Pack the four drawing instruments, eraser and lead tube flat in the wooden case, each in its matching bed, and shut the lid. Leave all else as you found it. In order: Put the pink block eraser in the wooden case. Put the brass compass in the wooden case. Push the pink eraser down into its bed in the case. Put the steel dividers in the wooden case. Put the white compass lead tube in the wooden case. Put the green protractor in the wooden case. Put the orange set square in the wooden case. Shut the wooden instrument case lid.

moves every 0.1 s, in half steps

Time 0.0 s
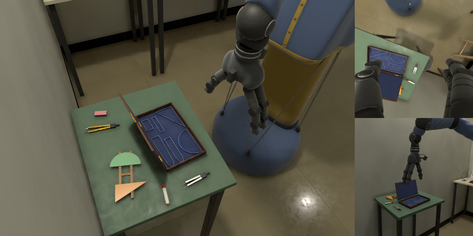C552 R546651380500600499566500425152t500408677i515590678m485590678e500539478

R503498500
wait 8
Rt500501500i500499500m500499500
R503500500t500509500i500491500m500491500
R503502500t500512500i500488500m500488500
Rt500511500i500489500m500489500
Rt500509499i500490499m500490499
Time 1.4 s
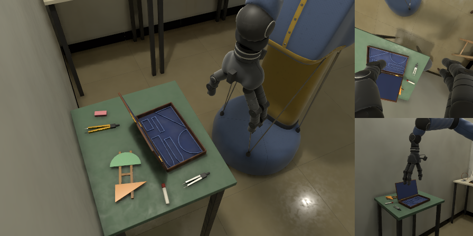C552 R546651380500600499566500425136t500420677i515578679m485578679e500539478

Rt500507499i500489499m500489499
Rt500506500i500489500m500489500
Rt500506500i500488500m500488500
Rt500507500i500488500m500488500
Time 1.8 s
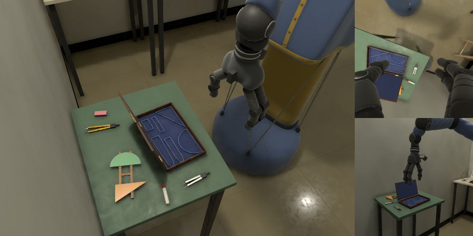C552 R546651380500600499566500425115t500428677i515566678m485566678e500539478

R504496501t500508500i500488500m500488500
R506496499t500508500i500488500m500488500
Rt500509500i500488499m500488499
Rt500509500i500495500m500495500
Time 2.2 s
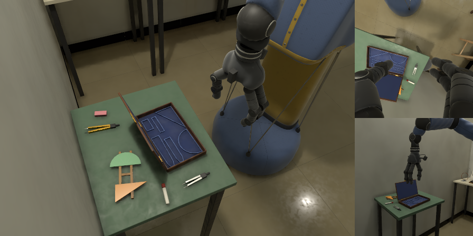C552 R546651380500600499566500425091t500437677i515551678m485551678e500539478

Rt500509500i500495500m500495500
Rt500509500i500498500m500498500
Rt500510499
Rt500506500i500493499m500493499
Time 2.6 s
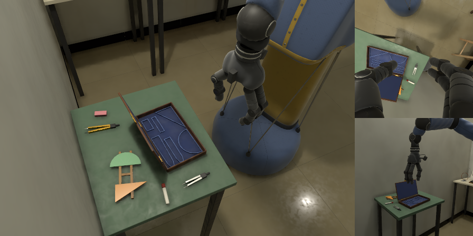C552 R546651380500600499566500425076t500448677i515547678m485547678e500539478

Rt500502500i500499500m500499500
Rt500501500
hold
hold
R478486511t500506493i500493489m500493489e496486517
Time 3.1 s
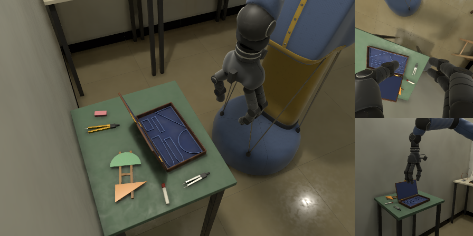C552 R546651380500600500566500425071t500452676i515545677m485545677e500539478

R449476521500502500500t500510487i500489482m500489482e498462540
R419478529500514500500t500511485i500492487m500492487e481470552
R401492535499526502500t500511495i500498501m500498501e460496552
R394502537500536503500t500497502i500500497m500500497e448514551
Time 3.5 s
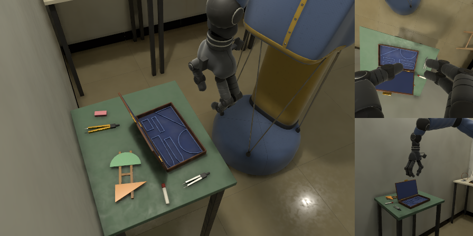C552 R527648387499600499555500417048t500465663i515536666m485536666e496534488

R398506536500542503500t500497500e452520546
R405508534500546503500t500497496e457520543
R411508533500548503500t500505495i500498499m500498499e460522539
R412510531499552504500t500512495i500492498m500492498e462520536
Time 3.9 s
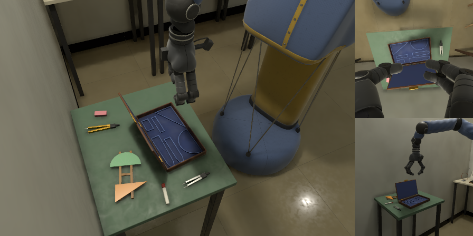C552 R506650395498600499523500403046t500465661i515534660m485534660e486538499

R412514531499552504500t500502499i500499500m500499500e479500535
R412518531499554504500t500497500i500502500m500502500e482500532
R418520531499554504500t500494500e473518530
R418526531499556504500e463534529
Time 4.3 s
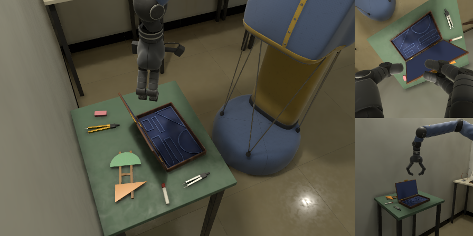C552 R487655402496600500482499402046t500464660i515533660m485533660e480539507

R419530529497556503500t500499499e463540526
R420536528496554505500e463542526
R426542527496554505500e465544523
R429548527496554505500
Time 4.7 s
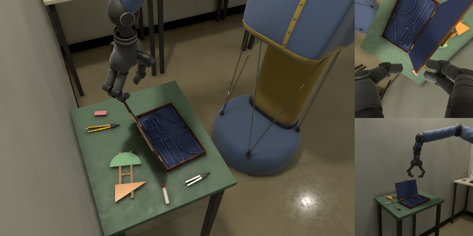C552 R469664408494600499444496417047t500464659i515534660m485534660e472547513

R432554527497552503500
R436564525497550503500
R435570522496550505500e470556511
R438576522496546505500e466570513
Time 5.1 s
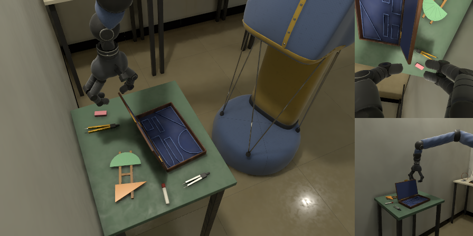C552 R454678413493600500417494445047t500464659i515534660m485534660e465559517

R440578523496542505500
R441588524497538503500
R447590521497532503500
R456582516497518503500e481562505
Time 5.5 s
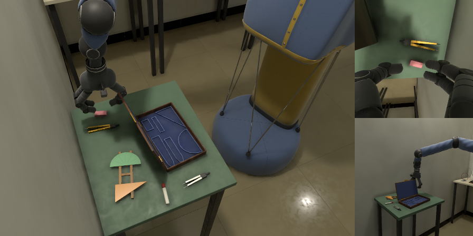C552 R441698418491600500405492469047t500464659i515534660m485534660e459574520

R471566510e489542501
R488534505
R499508502
hold
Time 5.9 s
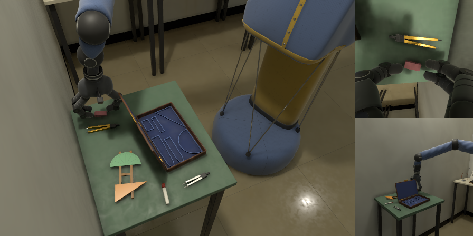C552 R438705419491600500405491469047t500464659i515534660m485534660e457579520

hold
hold
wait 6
R504500501
R506504502500498500500
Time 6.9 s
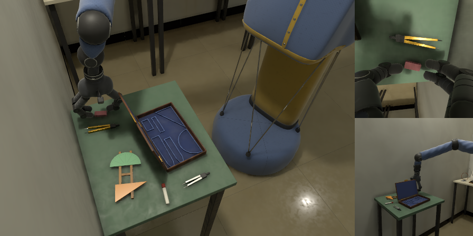C552 R438705419491600500405491469047t500464659i515534660m485534660e457580520

R507508504
R507508504
R506508502
R504508501
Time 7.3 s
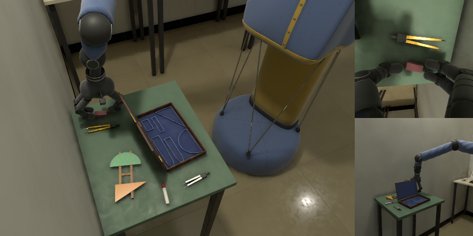C552 R439707419491600499406491468047t500464659i515534660m485534660e457581520

R502508501
R502508501
R503508500
R503508500
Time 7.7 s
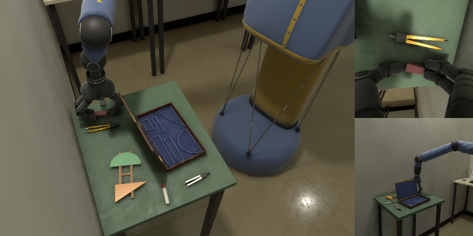C552 R439710419491600500406491468047t500464659i515534660m485534660e456583520

R503508500
R503496500
hold
hold
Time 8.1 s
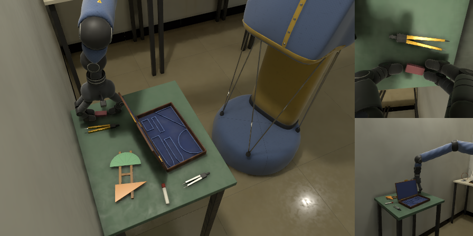C552 R439710419491600500406491468047t500464659i515534660m485534660e456583520

R502496501
hold
hold
R501496496499500502500
R499496494
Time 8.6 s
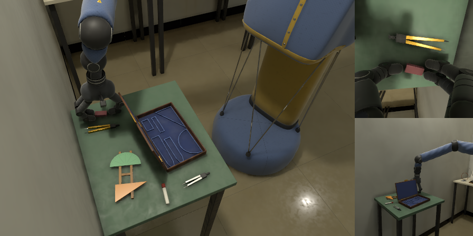C552 R438710419491600499406491468048t500464659i515534660m485534660e456583520

R501496496
hold
R504498501499498494500
R507500501502498488500
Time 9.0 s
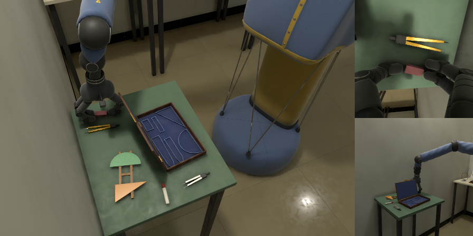C552 R439710419493600499406493467048t500464659i515534660m485534660e456583520

R507500501502500488500
R508500499500502490500
R504500501
R503502500500500497500
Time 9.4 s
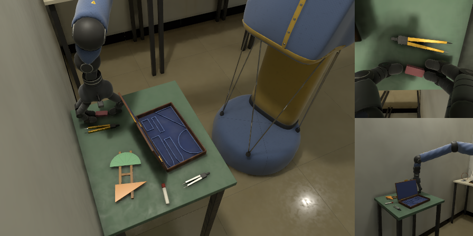C552 R440711419499600500405499468048t500464659i515534660m485534660e456585520

R503500500
hold
Rt500504500i500496500m500496500
Rt500505500i500495500m500495500
Rt500504500
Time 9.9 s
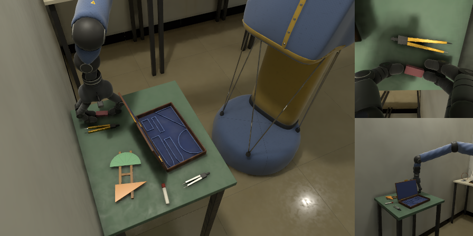C552 R440711418500600499405499468042t500467659i515531660m485532660e456585520

Rt500506499i500495500m500495500
Rt500501499i500500501m500499500
Rt500503498i500499499m500498499
Rt500504498i500498499m500496499
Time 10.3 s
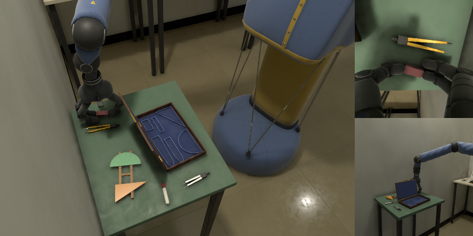C552 R440711419500600499405499468038t500469658i515528660m485530660e456585520

Rt500506498
Ri500497499m500494499
Rt500505499i500497499
Rt500505499
Rm500493499
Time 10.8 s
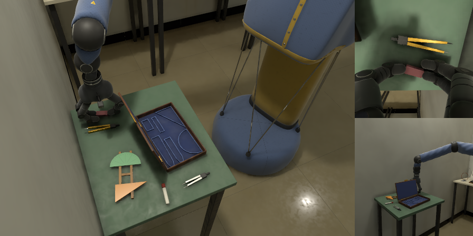C552 R440711419500600499405499468034t500471658i515525658m485530660e456585520

Rt500506498i500499500
R504494501
R509468502500496500500
R516436503502490501500i500499500m500491497e507464504
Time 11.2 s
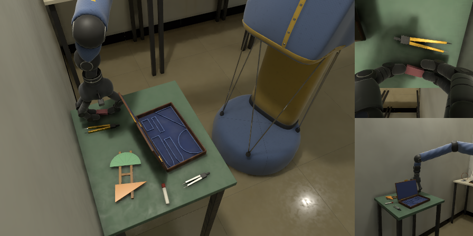C552 R440707419499600500406499466033t500471658i515524658m485531660e456584521

R526410503502476501500e513442503
R535400505504460501500e518432500
R536402506506450499500e521432499
R536408506506446499500e524434496
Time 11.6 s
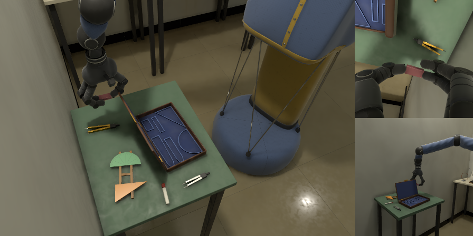C552 R447687420498600501421499439033t500471659i515523658m485530660e459569523

R536412506506442499500e526436493
R537414505507440501500e528438492
R543420501508438499500e530440486
R545424498507436498500e532440483
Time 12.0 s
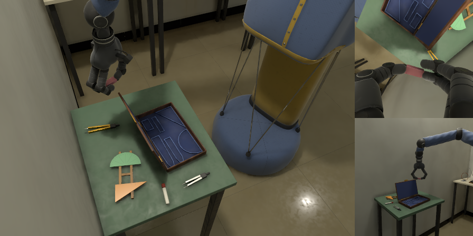C552 R455669421496600504456502410033t500471659i515523658m485530660e465554523

R554438498508438496500e532448480
R563454492508438496500e533458473
R567494485508438496500e526480459
R563532480508438496500e520500447
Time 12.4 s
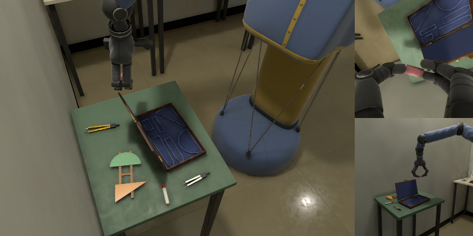C552 R468664419495600508502508400033t500471659i515523658m485530660e472544518

R553558476508438496500e515514440
R544570474508440496500
R540576476507444495500
R536582475507446495500
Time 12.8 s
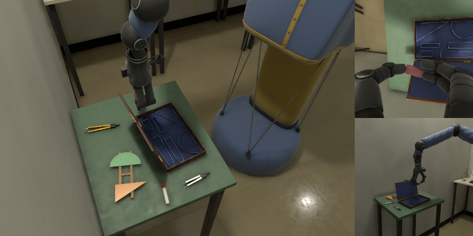C552 R477680414494599512545514412033t500471659i515523658m485530660e475548505

R533588475507450495500e511542434
R532592474505456497500e512546435
R525584482503474497500e497560453
R518572491e477578478
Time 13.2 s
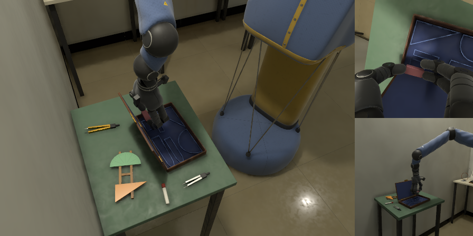C552 R483700409493599515567515427033t500471659i515523658m485530660e477558492

R508538496e478554495
R503512500499500502500e490524500
Re497510497
hold
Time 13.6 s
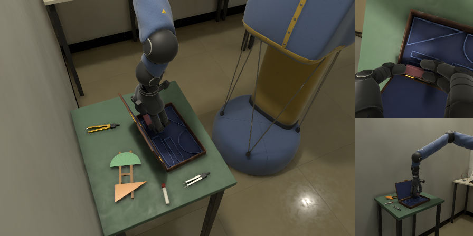C552 R483703409493599514567515427033t500471659i515523658m485530660e474565491

hold
hold
hold
hold
R502496501
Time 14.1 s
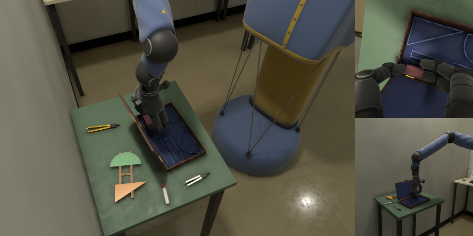C552 R483703409493599514567515427033t500471659i515523658m485530660e474565491

hold
hold
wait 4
R503508500500496500500
R503518497502494501500
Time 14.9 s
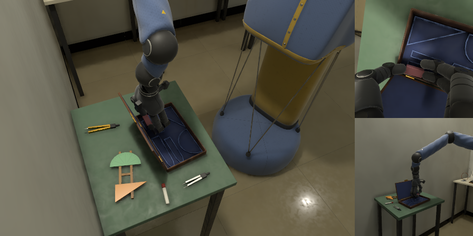C552 R483705409493599514568515429033t500471659i515523658m485530660e474565491

R503516497502496501500
R505508497
R506502499
hold
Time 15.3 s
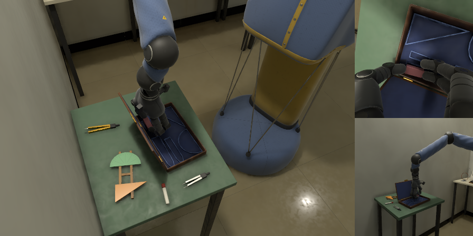C552 R483707408492599515569516429033t500471659i515523658m485530660e475567490

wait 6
Rt500503499m500495498
Rt500500499m500499500
Rt500498500i500502500m500501500
Rt500497500i500503500m500503500
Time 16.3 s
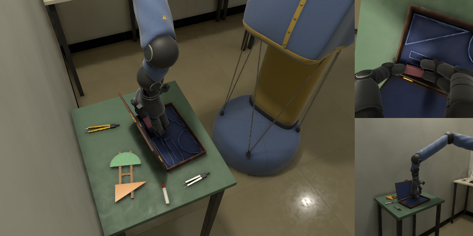C552 R483707408492599515569516429036t500469659i515524658m485532660e475567490

Rt500496500i500505500m500504500
Rm500504501
Ri500505501m500502500
Ri500505501m500499499
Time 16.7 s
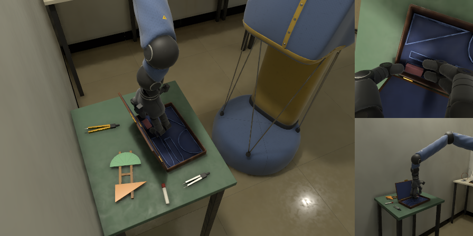C552 R483707408492599515569516429043t500466658i515529659m485535661e475567490

Rm500498499
Ri500503501
hold
hold
R498476509501490498500t500506500i500496500m500495500
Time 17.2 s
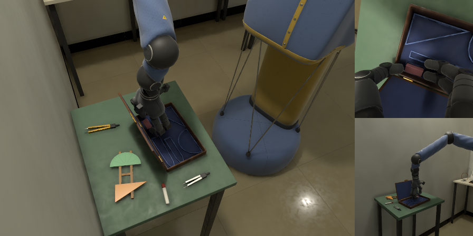C552 R483707409492599515570516430044t500466658i515532660m485533660e475567490

R490454518501478496500
R483446530501460493500i500495500m500495500e497454539
R477452538500442490500t500503500i500496500m500501500e493458546
R471460536502432488500t500502500i500496500m500501500e478484555
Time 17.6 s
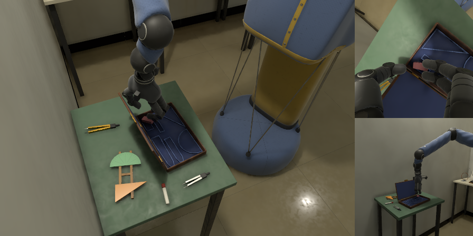C552 R479696415493599512590512458034t500472659i515527660m485530660e474558498

R469468531502430488500t500498500i500501500m500499500e478494552
R465472523502428488500t500499499i500499500m500496499e483494543
R465472515500428490500t500501500i500499501m500497500e481504539
R462476508500426490500t500503500m500495500
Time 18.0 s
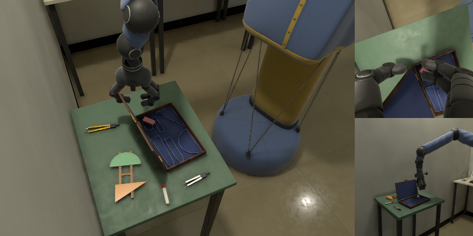C552 R471691420495599510599504511032t500472658i515526660m485528660e469556509

R462482502500426490500t500502500i500499500m500499500
R461486494499426492500t500501500i500499500m500497500
R460492488498426493500i500498499m500499499
R460496483498424493500t500502499i500496499m500497499e486526501
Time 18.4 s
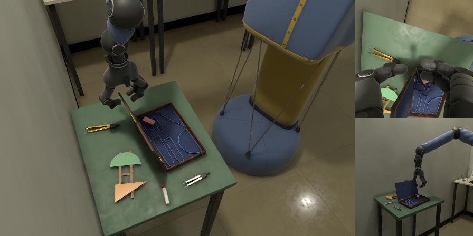C552 R462689418497600507578498563029t500474658i515524660m485526660e470554511

R462502480498426493500t500499500i500499500m500499500e476550501
R461510478497426495500t500502499i500498499m500498499e481546498
R465514474495426496500t500500501i500502501m500500501e488540490
R468518473495426496500t500500501e491534485
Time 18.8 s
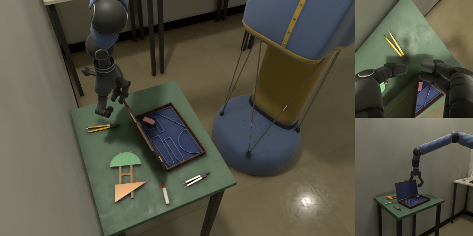C552 R453691413499600504533497595026t500475658i515523660m485524659e466562511

R469526472495428496500e490544481
R470534470497430497500i500501500e492548478
R469542472496436499500e488562477
R475548474496454499500e489560478
